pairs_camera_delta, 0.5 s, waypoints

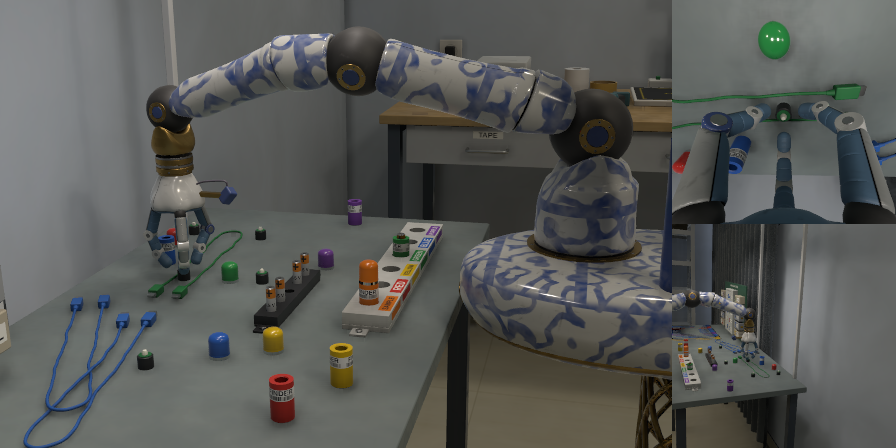R -254 60 1457, 2 96 29, -71 22 -66, 37, tips 0 -26 147, 24 14 147, -23 14 147. Base. Camera 489, -2 -96 -28

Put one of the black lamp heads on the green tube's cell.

position x=+0 y=+16 z=+5 grip=-19 thumb thumb_x=+0 thumb_y=+10 thumb_z=-1 index index_x=-11 index_y=-6 index_z=-2 middle middle_x=+10 middle_y=-6 middle_z=-2 | base forward=+0 left=+0 turn_left=+0.0
